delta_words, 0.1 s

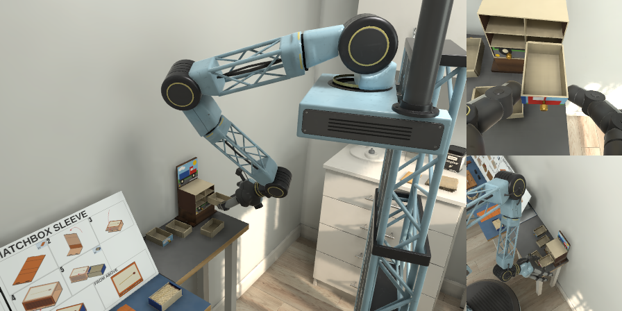R -10 766 1316, -62 58 53, 62 -6 79, 50, tips 0 -38 176, 30 100 174, 0 36 178, -30 100 173. Camera 1653, 0 40 92, 100 -1 0

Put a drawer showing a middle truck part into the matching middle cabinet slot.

R left 5 away 4 tipaway 0 close 15t500505499i500500500m500494499r500500500
